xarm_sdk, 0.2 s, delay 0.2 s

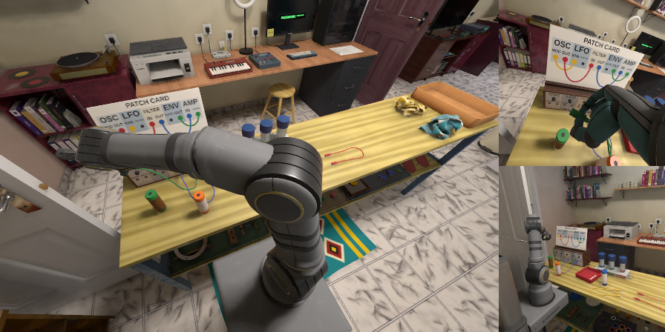R 433 321 268, 10 41 -91, 89 -44 -10, 1, tips 14 29 90, 16 47 91, 5 37 53. Base. Camera 10 131 669, 59 -24 -77, -37 -93 0
arm.set_servo_cartesian([433.1, 321.3, 267.6, -173.9, -24.2, 61.1])
arm.set_gripper_position(9)
arm.move_thumb(14.4, 28.8, 90.0)
arm.move_index(15.8, 47.0, 91.2)
arm.move_middle(5.2, 37.4, 53.0)
base.move(0.0, 0.0, 0.0)

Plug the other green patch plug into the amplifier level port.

arm.set_servo_cartesian([479.3, 228.5, 299.9, -171.0, -23.5, 42.4])
arm.set_gripper_position(0)
arm.move_thumb(15.7, 34.7, 87.0)
arm.move_index(16.3, 41.1, 88.3)
arm.move_middle(5.2, 37.4, 52.9)
